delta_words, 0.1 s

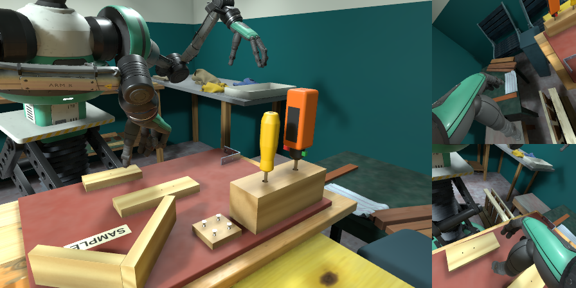R -178 233 587, -32 95 8, 26 0 96, 60, tips 15 10 124, 24 84 126, 6 84 125, -10 40 66, -22 39 59. L 101 58 1003, 0 100 0, -81 0 59, 96, tips 15 12 123, 21 -106 124, 4 -106 125, -13 -107 122, -28 -104 102. Base. Camera 312, 0 33 94, 100 0 0

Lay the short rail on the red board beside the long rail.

R left 4 up 2 away 6 ccw 10 open 1t500499500i500500500m500500500r500500500l500500499 L right 0 B500500500
